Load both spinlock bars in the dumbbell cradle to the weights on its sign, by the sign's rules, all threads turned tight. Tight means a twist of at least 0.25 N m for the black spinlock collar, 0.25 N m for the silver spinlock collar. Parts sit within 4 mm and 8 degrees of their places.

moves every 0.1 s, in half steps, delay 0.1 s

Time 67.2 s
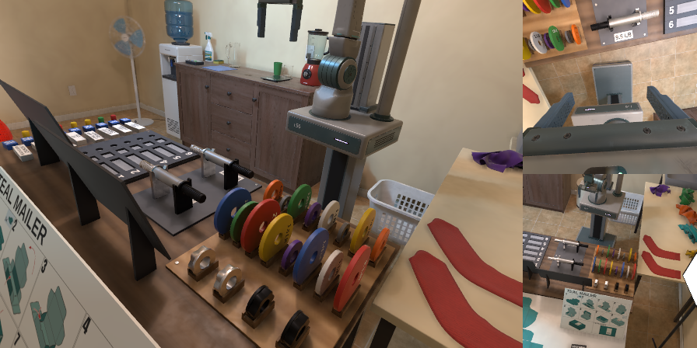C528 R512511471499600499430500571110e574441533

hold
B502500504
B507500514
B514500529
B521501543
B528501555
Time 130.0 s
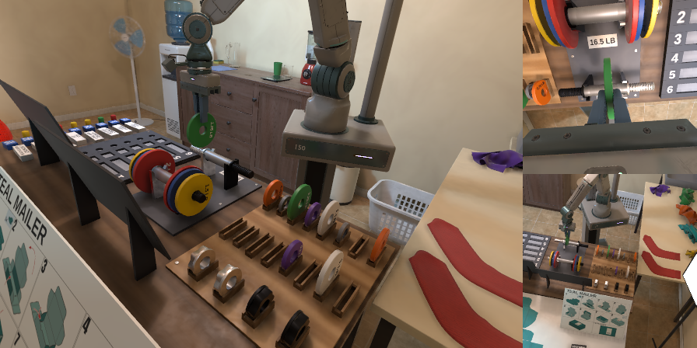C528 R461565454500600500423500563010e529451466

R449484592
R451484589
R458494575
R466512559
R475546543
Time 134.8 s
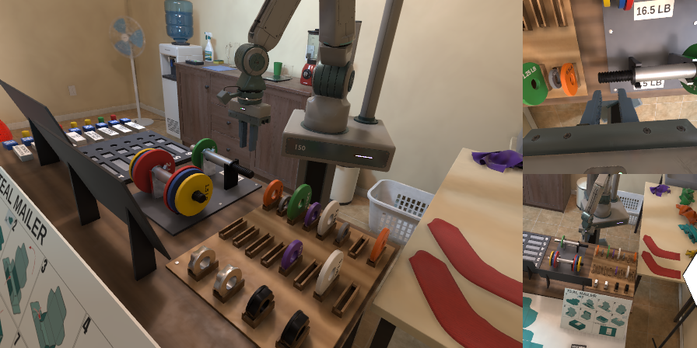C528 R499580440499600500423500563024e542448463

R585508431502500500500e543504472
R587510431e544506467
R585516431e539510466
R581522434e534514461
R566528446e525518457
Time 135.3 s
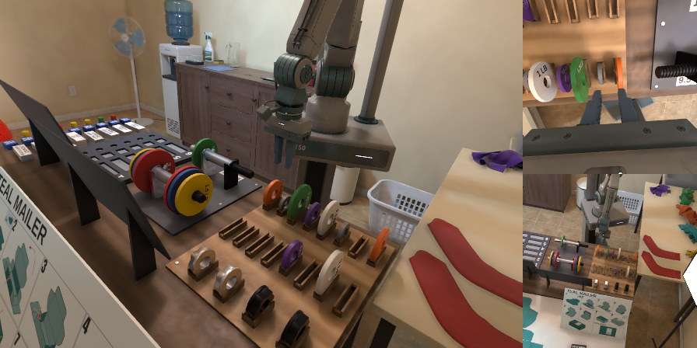C528 R523583422499600501423499563024e554449456

R543536465e511520458
R521532483e501518469
Re497508486
hold
hold
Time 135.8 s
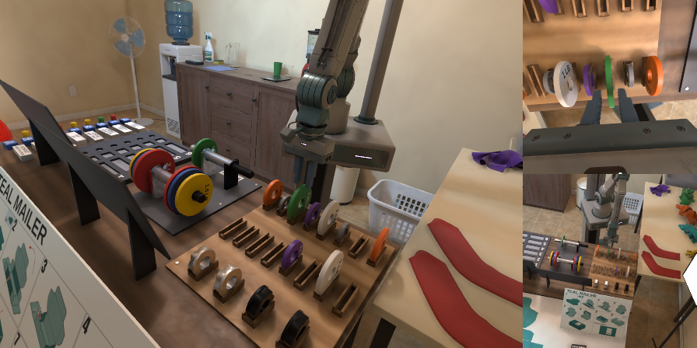C528 R533590414500600501423499563024e557454447

hold
R500522500
R500542500
R498540500
R498524500
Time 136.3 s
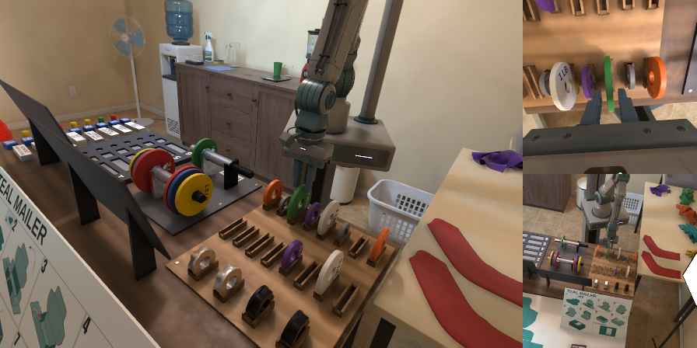C528 R533595414500600501423499563024e555456443

R500512502
hold
hold
R500498500500500498476
hold
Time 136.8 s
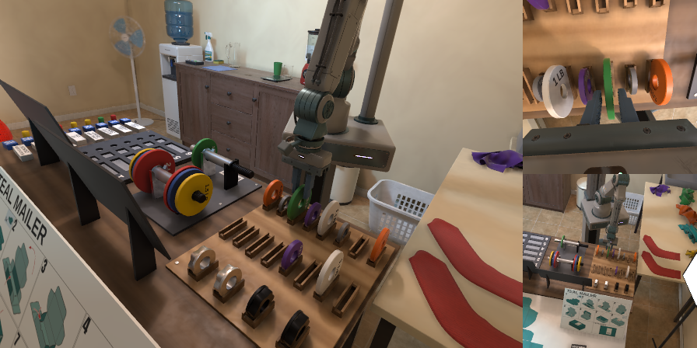C528 R533598414500600501423499563024e553458440

hold
hold
R500496500
R500476500
R498450500
R491422506
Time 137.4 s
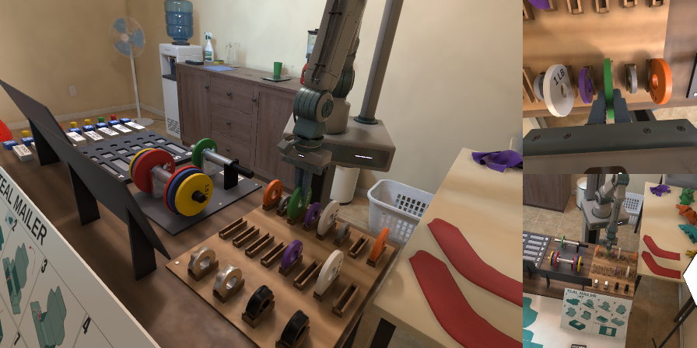C528 R533597414501600501423500563010e554457442

R481406515
R464414529
R444432542500500502500
R430458551
R423480557
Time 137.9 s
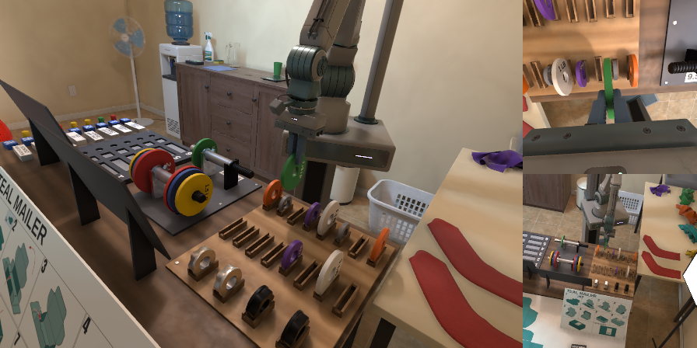C528 R525576419500600500422500563010e556447462

R425506556
R430528551498500500500
R445556539
R465572526
R482568512
